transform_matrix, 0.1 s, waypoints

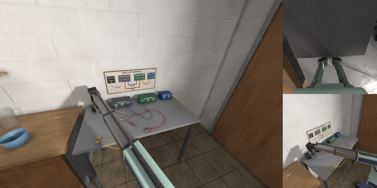R 939 357 883, 2 0 -100, 0 -100 0, 10. Base. Camera 41 144 1519, 84 -25 -49, -29 -96 0
matrix: 1.000 -0.005 0.021 0.939 -0.005 -1.000 0.000 0.357 0.021 0.000 -1.000 0.883; gripper: 0.010
base: 0.000 0.000 0.000

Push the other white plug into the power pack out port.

matrix: 0.999 0.009 0.031 0.947 0.009 -1.000 -0.001 0.356 0.031 0.002 -1.000 0.884; gripper: 0.000
base: 0.000 0.000 -0.001
